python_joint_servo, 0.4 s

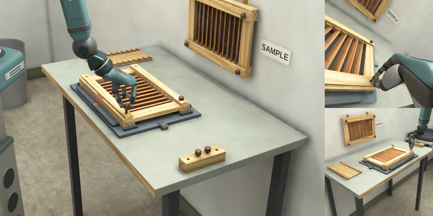R joints 76 33 137 -28 1, 182 -420 79, 2 -3 -100, 23 -97 3, 4, tips 15 33 124, 15 61 126, 6 44 63. Torso joints 748. Base. Camera -1109 -831 763, 87 19 -46, 23 -97 1
arm.servo_j([1.324, 0.571, 2.386, -0.493, 0.014])
arm.gripper.move(0.004)
arm.move_thumb(0.015, 0.033, 0.124)
arm.move_index(0.015, 0.061, 0.126)
arm.move_middle(0.006, 0.044, 0.063)
torso.move(0.748)
base.move(0.000, 0.000, 0.000)

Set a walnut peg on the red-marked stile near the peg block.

arm.servo_j([1.324, 0.578, 2.384, -0.498, 0.014])
arm.gripper.move(0.006)
arm.move_thumb(0.015, 0.031, 0.124)
arm.move_index(0.015, 0.063, 0.126)
